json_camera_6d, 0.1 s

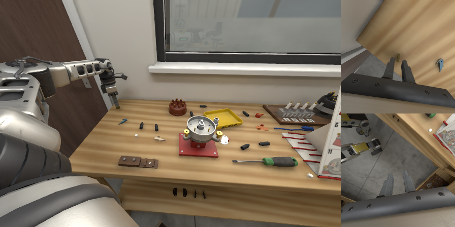R 411 178 121, 0 79 61, 72 -43 55, 26. L -317 -62 667, 0 79 61, 48 54 -69, 20. Base. Head 34 38. Camera 403, 0 -79 -61
{"right": {"position": [0.411, 0.178, 0.121], "rotation": [-0.696, -0.439, 0.568, 0.718, -0.428, 0.548], "gripper": 0.026}, "left": {"position": [-0.317, -0.062, 0.667], "rotation": [0.877, -0.296, 0.379, 0.481, 0.536, -0.694], "gripper": 0.020}, "base": [0.000, 0.000, 0.000], "head": [0.592, 0.661]}

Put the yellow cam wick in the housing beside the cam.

{"right": {"position": [0.411, 0.178, 0.122], "rotation": [-0.696, -0.439, 0.568, 0.718, -0.428, 0.549], "gripper": 0.026}, "left": {"position": [-0.317, -0.046, 0.679], "rotation": [0.877, -0.297, 0.377, 0.480, 0.537, -0.694], "gripper": 0.020}, "base": [0.000, 0.000, 0.000], "head": [0.591, 0.662]}
